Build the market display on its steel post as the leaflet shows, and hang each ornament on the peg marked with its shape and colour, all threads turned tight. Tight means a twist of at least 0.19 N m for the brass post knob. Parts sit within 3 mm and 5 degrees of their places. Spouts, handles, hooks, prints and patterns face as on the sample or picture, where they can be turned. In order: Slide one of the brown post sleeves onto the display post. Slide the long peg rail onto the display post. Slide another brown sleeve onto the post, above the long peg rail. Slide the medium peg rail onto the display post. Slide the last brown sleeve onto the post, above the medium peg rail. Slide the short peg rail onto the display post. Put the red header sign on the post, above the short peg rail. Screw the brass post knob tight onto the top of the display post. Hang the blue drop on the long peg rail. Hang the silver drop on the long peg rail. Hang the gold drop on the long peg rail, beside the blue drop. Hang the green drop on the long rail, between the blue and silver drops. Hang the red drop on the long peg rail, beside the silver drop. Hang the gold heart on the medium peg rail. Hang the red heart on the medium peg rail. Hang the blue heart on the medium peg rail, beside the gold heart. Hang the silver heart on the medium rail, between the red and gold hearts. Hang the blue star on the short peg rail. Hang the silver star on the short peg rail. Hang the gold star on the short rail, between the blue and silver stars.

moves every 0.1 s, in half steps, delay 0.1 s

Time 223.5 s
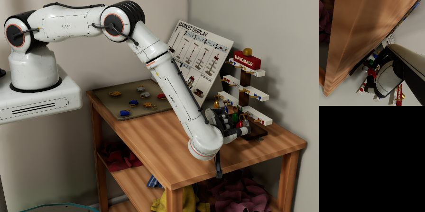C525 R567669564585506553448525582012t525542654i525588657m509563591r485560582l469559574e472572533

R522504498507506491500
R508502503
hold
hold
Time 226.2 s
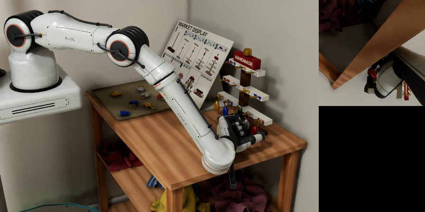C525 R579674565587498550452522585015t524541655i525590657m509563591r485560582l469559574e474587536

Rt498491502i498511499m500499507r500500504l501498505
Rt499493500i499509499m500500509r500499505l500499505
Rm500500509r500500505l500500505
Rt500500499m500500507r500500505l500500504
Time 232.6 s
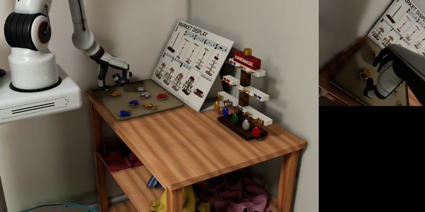C525 R448677672502600501585498553028t523532655i523602656m509562605r486557594l470555585e411514623

R498518496502498500500
R498524496
R500526498500498500500
R500524498
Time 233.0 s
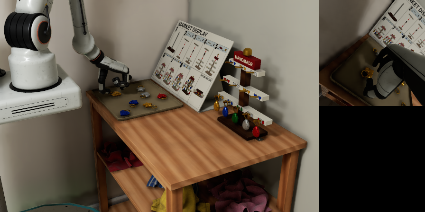C525 R447681672502600501584498554028t523532655i523602656m509562605r486557594l470555585e412517626

R500520498
R500512498
hold
hold
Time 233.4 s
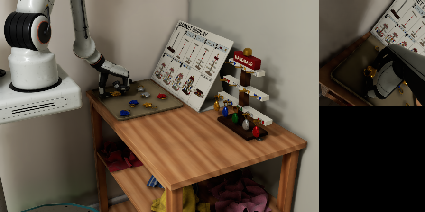C525 R447685672502600501584498555028t523532655i523602656m509562605r486557594l470555585e414520630

hold
Rt501507500i501495500
hold
Ri500495500
Rt500503500i500495500
Ri500495500
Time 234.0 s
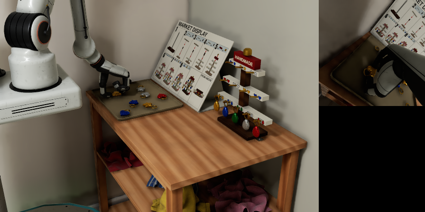C525 R447685672502600501584498555019t524538655i524597656m509562605r486557594l470555585e414520630

Rt500499500i500499500
Rt500499499i500499499m500500499r500500499l500500499
Rt500502498i500498498m500500496r500500496l501500496
Rm500500495
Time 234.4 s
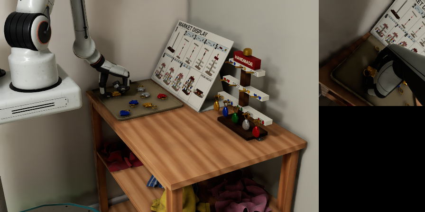C525 R447685672502600501584498555019t524538654i524594656m509562604r486557592l470555583e414520630

Rt500504499i500496499m500500495r500500496l501501496
Rm500500495r500500496l501501496
Rm500500496r500500496
Rm500500496r500501496l500501497
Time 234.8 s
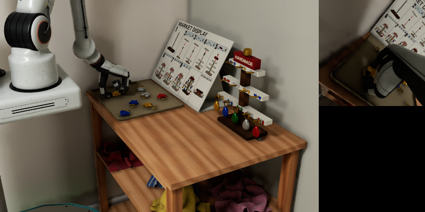C525 R447685672502600501584498555018t524539654i524593656m509562598r486557588l470556579e414520630

R504492496502502502500m500500496r500501496l500501497
R511480493506508503500t501504499m500501496
R529470486511514507500m500501497r500501497l500501498
R552462476515518511500
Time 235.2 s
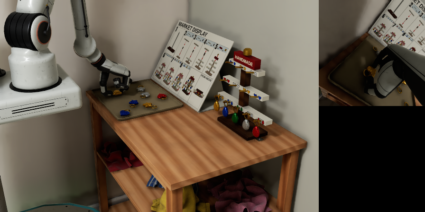C525 R450681671500600506587498550018t524539654i524593656m509563593r486558583l470557575e416518626

R577458464515522515500m500501499r499502498l500501499
R594456454515526517500
R603458447517530517500
R603462441517532515500
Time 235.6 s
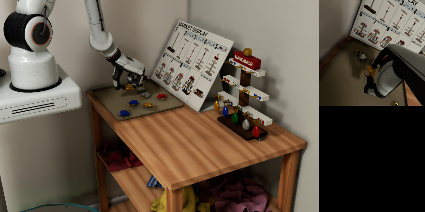C525 R469672663489598519595505532018t524539654i524594656m509564592r486560582l469558574e425511610

R602466438515530511500
R600468434515532509500
R594468432517534508500
R588470429518534506500
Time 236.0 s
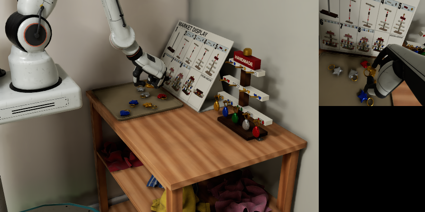C525 R490665650486593534599511509018t524539654i524594656m509564592r486560581l469558574e432509597

R587472427518536504500
R583474427518536502500
R581474427520538500500
R572478428520540498500
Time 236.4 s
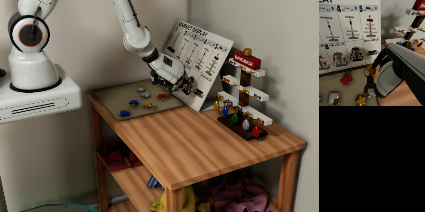C525 R509659634495586551598515484018t524539654i524594656m509564592r486560581l469558574e436509588

R569478426520540498500
R566480427522540496500
R562482429525540494500
R558484429525542494500
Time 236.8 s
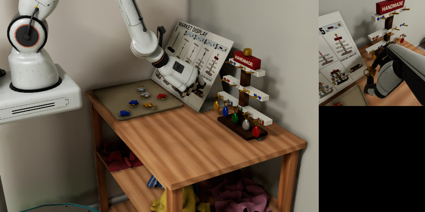C525 R524655621511577562590518461018t524539654i524594656m509564592r486560581l469558574e439510582

R556484431527542494500
R554484432529542492500
R548488436529542490500
R544490437529542490500
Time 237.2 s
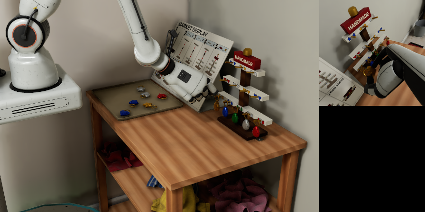C525 R539651604538560571574527438018t524539654i524594656m509564592r486560581l469558574e445513575

R541492441531542493500
R541494447531542491500
R538496451533542491500
R536498457535540491500
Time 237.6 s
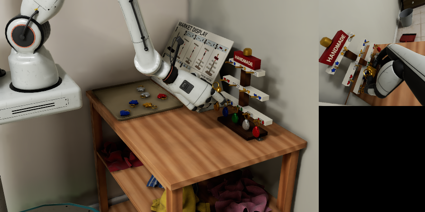C525 R549648591563539567554540426018t524539654i524594656m509564592r486560581l469558574e451518573

R535498463535540493500
R537500469535540493500
R536502479535538495500
R531506491530534497500
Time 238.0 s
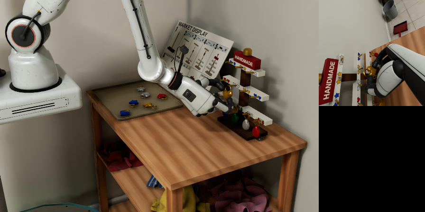C525 R559647583582520554535558426018t524539654i524594656m509564592r486560581l469558574e457523574

R524506500524526498500
R518504506516518499500
R509502507508512501500
R502500504
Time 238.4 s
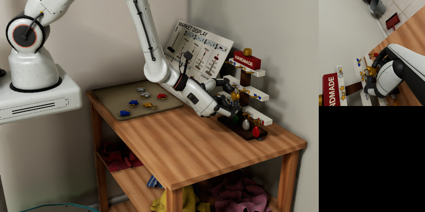C525 R564648582589512543524568430018t524539654i524594656m509564592r486560581l469558574e459526578

R498498502500500500500
hold
hold
R508500505502500500500
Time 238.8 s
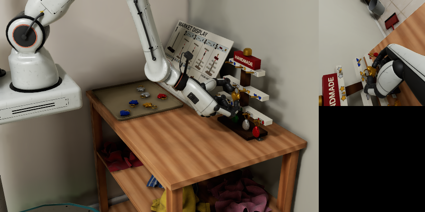C525 R564648583589512543524568430018t524539654i524594656m509564592r486560581l469558574e459526578

R517502512
R523504514502500500500
R519508512
R515510507
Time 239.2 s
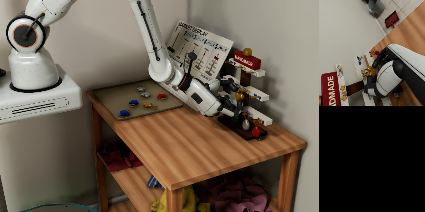C525 R568649585589512543524569431018t524539654i524594656m509564592r486560581l469558574e460527579

R508514505
R502510502
hold
hold
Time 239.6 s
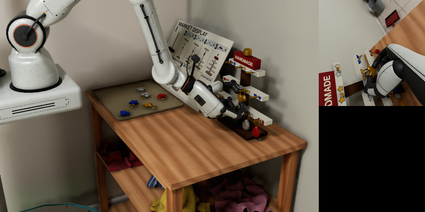C525 R570652586589512543524569431018t525539654i524593656m509564592r486560581l469558574e462530580

R498500500t499502500
Rt500501500i500499500
Rt500499500i500501500
Ri500502500
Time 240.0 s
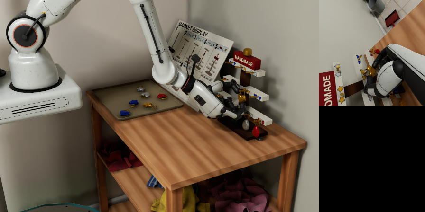C525 R570652586589512543524569431019t525538655i524593656m509564592r486560581l469558574e462530580

Rt500498500i500503500
Rt499497500
Rt498494500i499506500m500499502r500499502l500499502
Rt498493501m500499507l500500504
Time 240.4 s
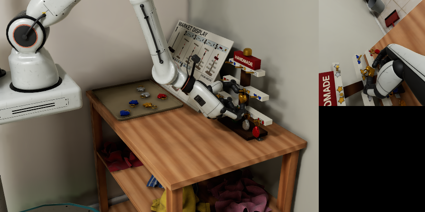C525 R570652586589512543524569431023t525535655i524597656m509563592r486559582l469558574e462530580

Rt497494501i499505500m500498510r500498509l500500505
Rt497495500i499503500m500500509l500500505
Ri499503501m500500507l502497505
Rt498498500r500500503l501498505
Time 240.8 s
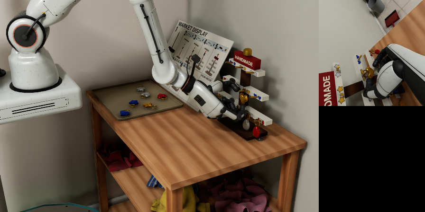C525 R570652586589512543524569431031t523529655i523601656m509562603r486557590l469557581e462530580

R496498500t498500500r500500503l501498504
R486498495m500500501
R477498490t499501500
R471498487496494498500i500499499r500500501
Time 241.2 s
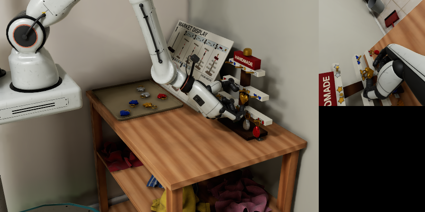C525 R568652585589512543524569431032t523529655i523603657m509562605r486557593l469555585e462529580

R471496487491488493500t500502500
R464500493485480491500t501502500
R456502500479472488500i500499500
R449502510475466486500
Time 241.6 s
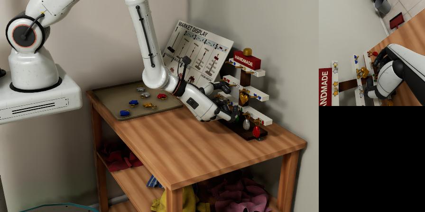C525 R559652584583513554537559429029t523531655i523602656m509562605r486557594l469555585e462529575

R446504519471460485500
R447506528471458485500
R451506534471458483500
R452506540471456483500
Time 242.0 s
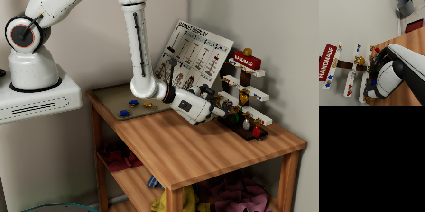C525 R548654591565520573564538433029t523532655i523601656m509562605r486557594l469555585e464532568

R454506542471456485500
R456508544471458485500
R458508549471458483500
R458506551471458483500
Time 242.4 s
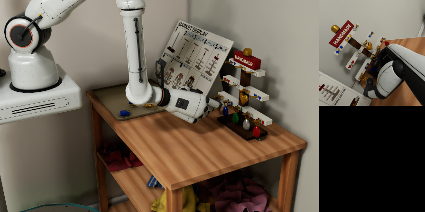C525 R537656602543531585586516451029t523532655i523601656m509562605r486557594l469555585e465533565

R459506555471458485500
R461506557473458486500
R463506557473458486500
R463506559471456485500
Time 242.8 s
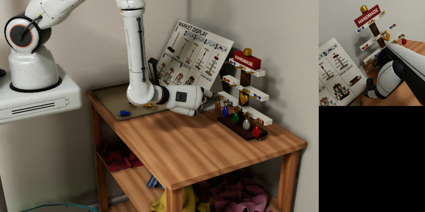C525 R527659614520546586598498478029t523532655i523601656m509562605r486557594l469555585e465533566

R462506563471456485500
R462506563471458485500
R462506567471458483500
R464508567471458483500
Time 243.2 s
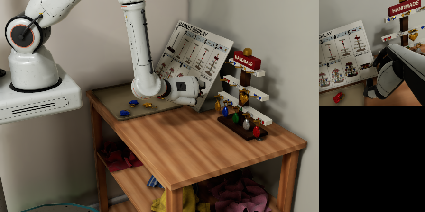C525 R518662628500563577598486512029t523532655i523601656m509562605r486557594l469555585e462529572

R466508567471458485500
R466508567471458485500
R466508567471458483500
R466510569471458483500
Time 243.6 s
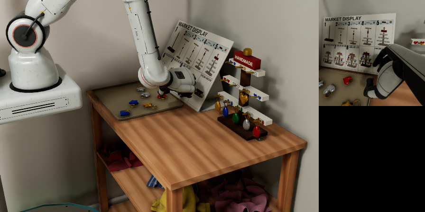C525 R510665642486580559587481546029t523532655i523601656m509562605r486557594l469555585e459526581

R466510567473460484500
R468512566473460484500
R470514564473460484500
R473516560473460484500
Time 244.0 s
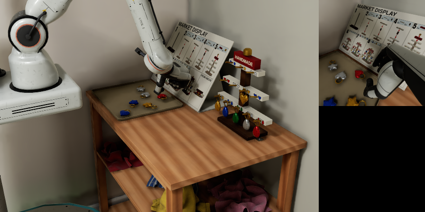C525 R502670656481592535565485574029t523532655i523601656m509562605r486557594l469555585e455524592

R473518556473460484500
R478518544475464484500
R485518531479470486500
R490514517487480491500
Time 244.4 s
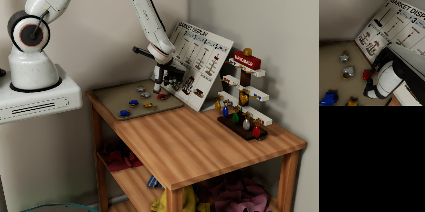C525 R498675664486598512541495591029t523532655i523601656m509562605r486557594l469555585e452525601

R495510508493488493500
R498504502496494496500
hold
hold
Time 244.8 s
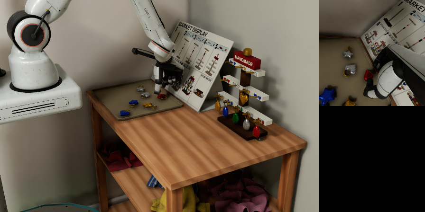C525 R498677666488599507535498594029t523532655i523601656m509562605r486557594l469555585e452526603

hold
hold
R498498498
R496498498
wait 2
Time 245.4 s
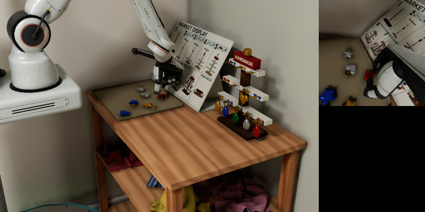C525 R497676665488599507535498594029t523532655i523601656m509562605r486557594l469555585e451526603

hold
R501508494
R503520492500502500500
R503526494
R500526496
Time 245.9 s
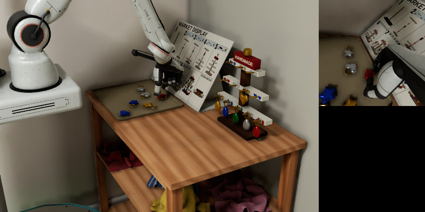C525 R498680665488599507536498593029t523532655i523601656m509562605r486557594l469555585e454528604

R496524498
R498520500
R498510500
hold
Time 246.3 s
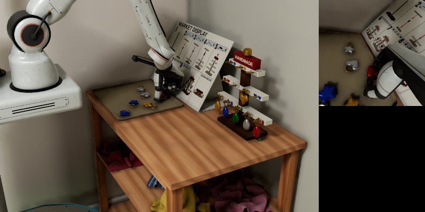C525 R498684665488599507536498593029t523532655i523601656m509562605r486557594l469555585e456531605

hold
R500498498
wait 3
R500498498
hold
hold
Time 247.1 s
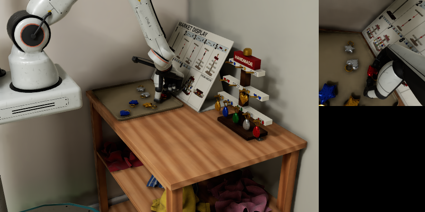C525 R498685664488599507536498593029t523532655i523601656m509562605r486557594l469555585e456531605

hold
Rt501504499i501495500
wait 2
Rt500505500i500495500
Rt500505500
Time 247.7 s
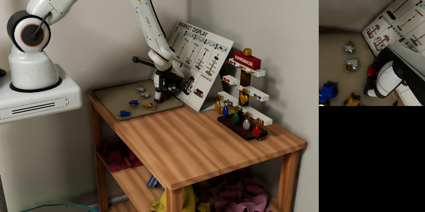C525 R498685664488599507536498593022t524535654i524596656m509562605r486557594l469555585e456531605

Ri500495500
Rt500498500i500499500
Rt500500499i500498499m500500498r500500498l501500498
Rt501502499i501497499m500499495r500500496l501501496
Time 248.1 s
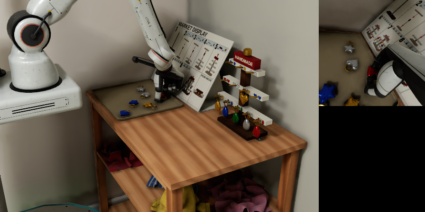C525 R498685664488599507536498593019t523537654i524594656m509562605r486557594l470555585e456531605

Rt501505499i501496499r500500496
Rm500500495r500500496l501501496
Ri500496499m500500495r500500496l501501496
Rr500501496
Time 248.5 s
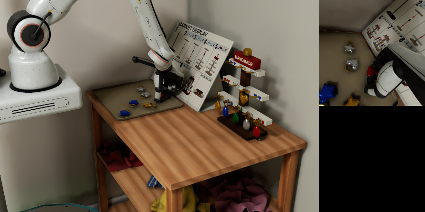C525 R498685664488599507536498593017t524538654i525593656m509562598r486557588l470557579e456531605

Rm500500496r500501496l500501497
Rm500500496r500501496l500501497
R500492500500498498500
R500484498499494494500m500501497r500501497l500501498
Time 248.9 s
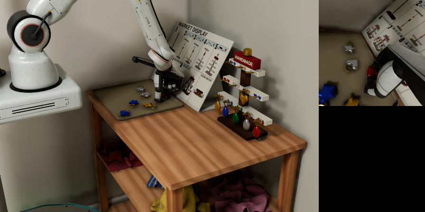C525 R498684665489599507535498594017t524538655i524592656m509562593r486558583l470558576e456531605

R503472494495488486500
R507462489494482479500m500502499r499502499
R514452481492476473500
R525450470493472467500
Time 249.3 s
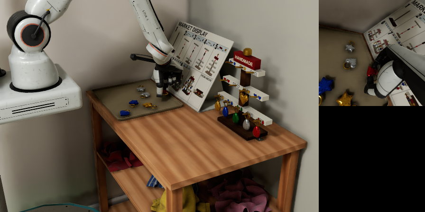C525 R501677662503600502523497597018t524538655i524592656m509563592r486559582l469559574e450524603

R534448459493470463500
R538454453491472465500
R543456447491472465500
R545460444491472465500
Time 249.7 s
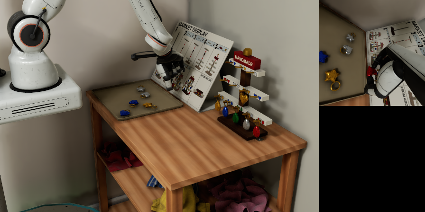C525 R511666652530595500500500600018t524538655i524592656m509564592r485560582l469559574e445517596

R545464442489472463500
R543468441489472463500
R545468440489472463500
R544472437487474465500
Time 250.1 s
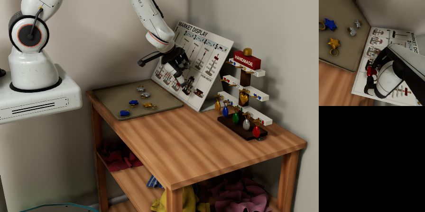C525 R521659641553585503482508598018t524538655i524592656m509564592r485560582l469559574e443514590

R544474436487474463500
R544476436487474463500
R544478436485474463500
R542482437485472463500
